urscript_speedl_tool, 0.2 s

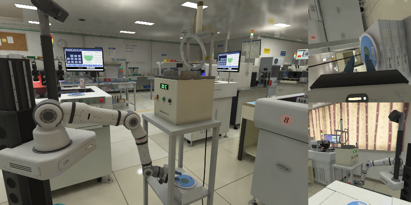R 171 726 1016, 94 32 15, -31 95 -5, 30. Camera 868, 0 21 98, 100 -1 0

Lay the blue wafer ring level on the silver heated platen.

speedl(in_tool([0.006, 0.022, 0.000, 0.00, 0.00, 0.00]), a=5)
rq_move(184)
